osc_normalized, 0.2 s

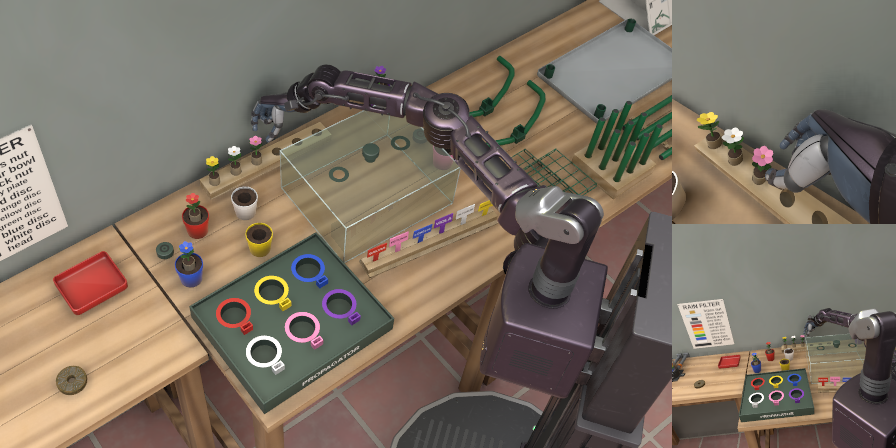R 698 -351 101, 21 42 -88, 89 -45 0, 19, tips 13 18 104, 13 61 105, 5 37 62, -8 33 56, -18 32 50. Base. Camera 173 850 1511, 17 -58 -80, -95 -32 3

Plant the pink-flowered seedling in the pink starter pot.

[0.003, 0.022, -0.112, 0.000, 0.000, 0.000, 0.43, -0.001, -0.022, 0.000, 0.001, 0.021, 0.000, 0.000, 0.000, 0.000, 0.000, 0.000, 0.000, 0.000, 0.000, 0.000, 0.000, 0.000, 0.000]
